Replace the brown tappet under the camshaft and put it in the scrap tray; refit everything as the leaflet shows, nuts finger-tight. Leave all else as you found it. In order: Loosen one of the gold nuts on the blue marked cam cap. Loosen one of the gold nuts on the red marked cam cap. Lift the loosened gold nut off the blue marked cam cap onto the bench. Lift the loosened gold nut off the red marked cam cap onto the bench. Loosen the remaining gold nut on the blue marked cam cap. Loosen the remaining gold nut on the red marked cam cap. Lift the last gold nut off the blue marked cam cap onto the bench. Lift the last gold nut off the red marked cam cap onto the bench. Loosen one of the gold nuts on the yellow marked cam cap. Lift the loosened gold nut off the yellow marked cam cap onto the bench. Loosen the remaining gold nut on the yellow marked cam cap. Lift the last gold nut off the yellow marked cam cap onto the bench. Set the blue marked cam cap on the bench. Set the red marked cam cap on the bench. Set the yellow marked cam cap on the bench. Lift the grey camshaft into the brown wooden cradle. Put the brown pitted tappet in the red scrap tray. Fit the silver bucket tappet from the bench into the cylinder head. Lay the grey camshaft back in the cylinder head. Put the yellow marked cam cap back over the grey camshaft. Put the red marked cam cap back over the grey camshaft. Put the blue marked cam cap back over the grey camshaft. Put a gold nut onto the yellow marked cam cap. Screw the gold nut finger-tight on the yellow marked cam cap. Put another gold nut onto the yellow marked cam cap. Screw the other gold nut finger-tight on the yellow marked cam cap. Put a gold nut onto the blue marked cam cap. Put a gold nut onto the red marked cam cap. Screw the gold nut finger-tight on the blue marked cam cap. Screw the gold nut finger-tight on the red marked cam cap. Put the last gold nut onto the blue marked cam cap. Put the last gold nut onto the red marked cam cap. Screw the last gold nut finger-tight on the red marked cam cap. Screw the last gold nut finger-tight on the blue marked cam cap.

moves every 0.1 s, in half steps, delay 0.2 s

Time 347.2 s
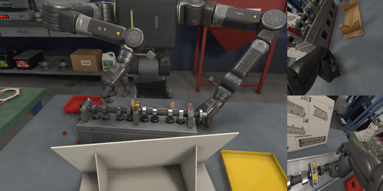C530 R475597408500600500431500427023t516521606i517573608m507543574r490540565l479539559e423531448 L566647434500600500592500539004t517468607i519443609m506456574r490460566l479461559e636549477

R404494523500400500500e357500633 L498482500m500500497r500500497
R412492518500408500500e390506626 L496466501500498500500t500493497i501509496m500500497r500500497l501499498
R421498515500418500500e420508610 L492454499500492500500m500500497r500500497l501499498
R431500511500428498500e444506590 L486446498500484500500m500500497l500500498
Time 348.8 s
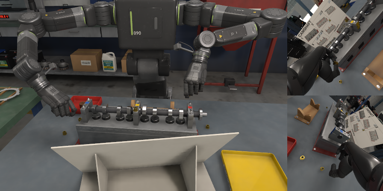C530 R420623419500600501594500467023t516521606i517573608m507543574r490540566l478539559e376546493 L545605427500600500539501592002t518467606i518443609m506455563r490458556l478458551e633546470

R482564504498478500500e521530473 L455508496500448500500e415518413
R494536503 L443508514500434500500
R498514502 L430504520500420498500e350532393
L415498512502406498500e318510394
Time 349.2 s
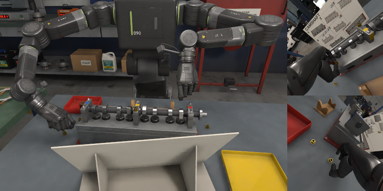C530 R415640420501600500599499487023t516521606i517573608m507543574r490540566l478539559e380556487 L536605423500600500507500600002t518467606i518443609m506455563r490458556l478458550e620549453

L405486497502398498500e298460409
L397478486500392498500e297430435
L397474482500390498500e310418466
L401474481500392498500e327430489
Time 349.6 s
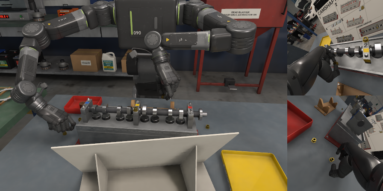C530 R415641420501600500599499487023t516521606i517573608m507543574r490540566l478539559e381557486 L519604423500600501446499584002t518467606i518443609m506455563r490458556l478458550e587550433

L411476482500400500500e360456507
L432486487500422500500e395488512
L456498492498450502500e435500511
L484514498500476502500
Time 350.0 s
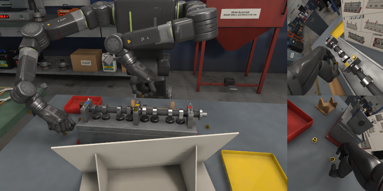C530 R414641420501600500599499487023t516521606i517573608m507543574r490540566l478539559e381557486 L499600419501600500404501528002t518467606i518443609m506455563r490458556l478458550e553537429

L496502499
hold
hold
hold
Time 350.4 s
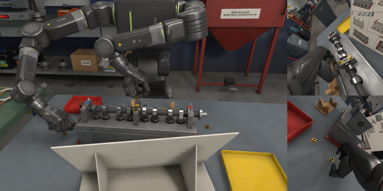C530 R415641420500600500599500487023t516521606i517573608m507543574r490540566l478539559e381557486 L495601418500600501401500512002t518467606i518443609m506455563r490458556l478458550e544537431

hold
hold
R506498499
Li502509494r500499500
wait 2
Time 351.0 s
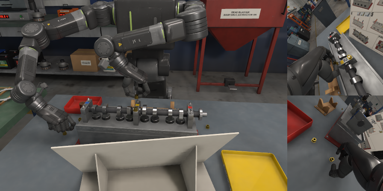C530 R415641420501600500599499487023t516521606i517573608m507543574r490540566l478539559e381557486 L495601418500600501401500512002t518467606i518443609m506455563r490458556l478458550e544537431

L503508504e486476504
L507516505498500500500e483452506
R502496502 L508518503e485462506
L506514501e490484503
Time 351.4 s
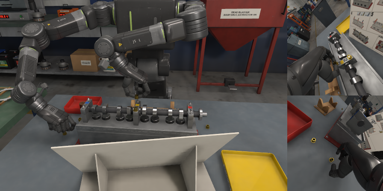C530 R415641420500600500599500487023t516521606i517573608m507543574r490540566l478539559e381557486 L495602418500600501401500512002t518467606i518443608m506455563r490457556l478458550e544536431

Le494498501
hold
L502498502
hold
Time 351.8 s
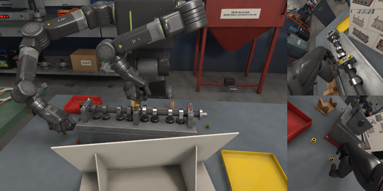C530 R415641420500600500599500487023t516521606i517573608m507543574r490540566l478539559e381557486 L496605418500600500401500512002t518466606i518443608m506455563r490457556l478458550e542531432

hold
hold
Lt499494497
L504498501
